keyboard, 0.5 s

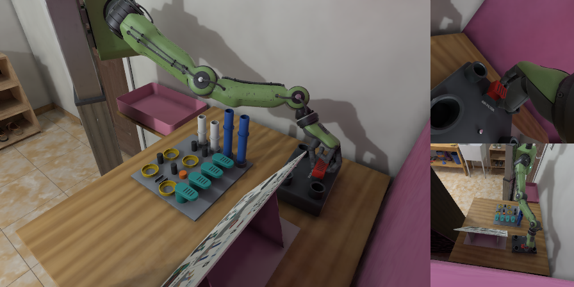R 327 562 612, -6 94 -33, 84 -13 -53, 26, tips 12 26 124, 24 66 125, 7 67 125, -10 43 56. Base. Camera 662, 0 61 79, 100 0 0

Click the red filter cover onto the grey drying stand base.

> d4 r3 s2 x15
